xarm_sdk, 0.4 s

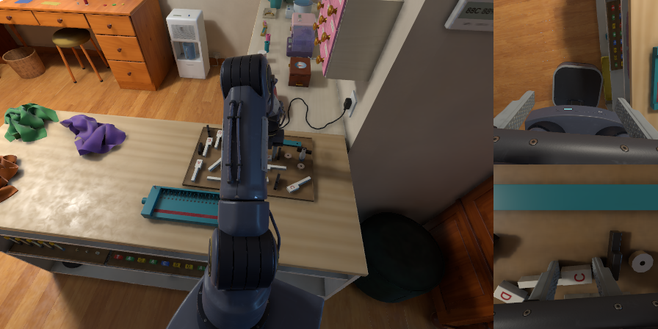R 159 -685 804, 0 0 -100, -96 -27 1, 45. L 375 43 1175, 0 0 -100, 0 -100 0, 110. Base. Head -68 52. Camera 0 -72 1535, 23 -57 -79, -93 -37 0
right.set_servo_cartesian([159.0, -684.8, 803.7, 179.7, -0.1, -74.1])
right.set_gripper_position(345)
left.set_servo_cartesian([374.6, 42.9, 1174.8, -179.9, 0.1, 0.0])
left.set_gripper_position(850)
base.move(0.0, 0.0, 0.0)
head.move(-68.2, 51.8)

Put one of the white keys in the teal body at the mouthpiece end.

right.set_servo_cartesian([159.3, -685.2, 803.6, 179.6, 0.0, -74.1])
right.set_gripper_position(4)
left.set_servo_cartesian([374.6, 42.8, 1174.8, -180.0, 0.0, 0.0])
